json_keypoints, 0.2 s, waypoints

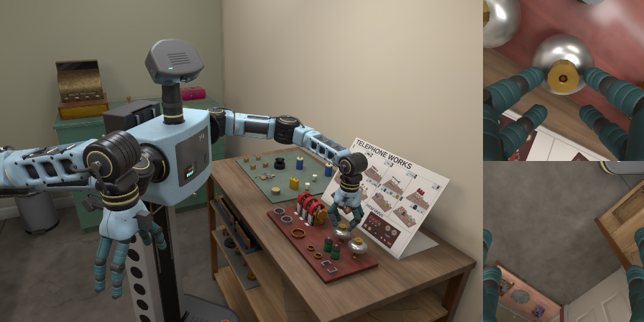R 250 -460 311, -1 1 -100, 0 100 1, 112, tips 19 -66 131, 19 66 131, -19 66 131, -19 -66 131. L 591 162 85, 0 1 -100, -99 16 0, 31, tips 19 23 131, 19 -24 131, -19 -22 130, -19 22 130. Base. Camera 624 -822 735, -35 84 -41, 92 38 -1
{"right": {"points": [250.7, -461.1, 431.0, 250.2, -526.0, 310.4, 250.1, -394.3, 311.5], "thumb": [18.6, -65.9, 131.1], "index": [18.6, 65.7, 131.2], "middle": [-18.6, 65.7, 131.2], "ring": [-18.6, -65.7, 131.2]}, "left": {"points": [590.8, 161.3, 204.9, 565.4, 166.1, 85.0, 615.6, 157.8, 84.8], "thumb": [18.6, 23.5, 131.0], "index": [18.6, -23.7, 131.3], "middle": [-18.6, -22.4, 130.4], "ring": [-18.6, 22.4, 130.5]}, "base": [0.0, 0.0, 0.000]}

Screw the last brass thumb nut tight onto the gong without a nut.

{"right": {"points": [250.2, -459.7, 431.1, 250.1, -525.4, 311.1, 250.2, -393.7, 311.2], "thumb": [18.6, -65.8, 131.2]}, "left": {"points": [575.6, 156.8, 205.3, 556.3, 140.1, 85.3, 593.8, 174.3, 85.3], "thumb": [18.7, 23.3, 131.0], "index": [18.6, -23.2, 131.3], "middle": [-18.6, -22.5, 130.4], "ring": [-18.6, 23.5, 131.0]}, "base": [-0.3, 0.3, 0.000]}
